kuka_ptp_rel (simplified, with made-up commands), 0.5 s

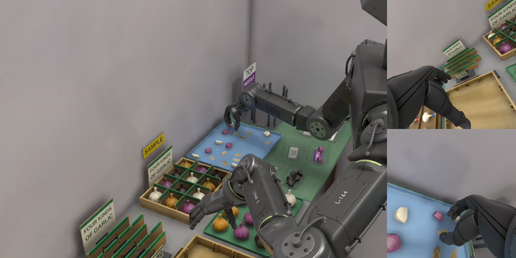R joints 15 20 27 73 -1 -58 19, 500 -547 49, 2 -3 -100, 69 -72 4, 36, tips 13 15 105, 20 63 105, 6 64 105, -8 34 55, -18 33 50. L joints 56 60 -78 133 30 -78 76, 437 181 198, 0 0 -100, -100 0 0, 81, tips 13 10 103, 18 -89 104, 3 -90 105, -11 -90 102, -24 -88 86. Torso joints 830. Base. Camera 264 1099 1033, 20 -83 -52, -98 -22 -3

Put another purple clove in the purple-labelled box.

R: PTP_REL {A1 2.31, A2 0.14, A3 -0.39, A4 -3.08, A5 -1.30, A6 0.98, A7 1.09}
R: GRIP(36.1)
